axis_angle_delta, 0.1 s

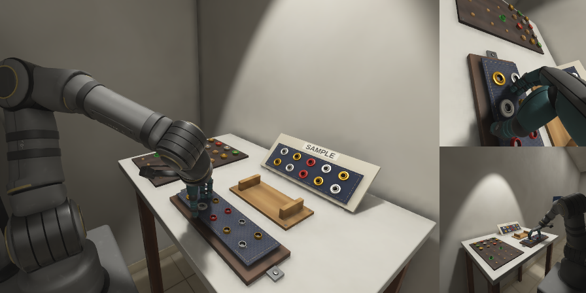R 341 -54 28, 1 1 -100, 77 64 1, 56, tips 13 7 104, 17 72 105, 4 78 105. Base. Camera 106 -458 359, 54 75 -38, 81 -58 0

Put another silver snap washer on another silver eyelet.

position: 0.0 -0.1 -0.2; rotation: -0.58 0.81 -0.06 0.4; gripper: 5.3; thumb: 0.0 -0.1 0.1; index: 0.0 0.0 0.0; middle: 0.0 -0.6 0.0
base: 0.0 0.0 0.0
